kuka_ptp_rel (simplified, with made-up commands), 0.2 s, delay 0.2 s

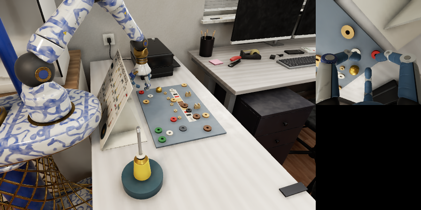R joints -36 45 -1 100 0 35 -69, 457 272 56, 1 -1 -100, -24 97 -1, 38, tips 0 -27 133, 23 13 132, -23 13 132. Torso joints 577. Base. Camera 284 -670 607, 21 79 -57, 96 -27 -1

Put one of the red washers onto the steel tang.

PTP_REL {A1 -0.33, A2 0.29, A3 0.04, A4 -0.30, A5 -0.08, A6 0.00, A7 0.22}
GRIP(37.5)
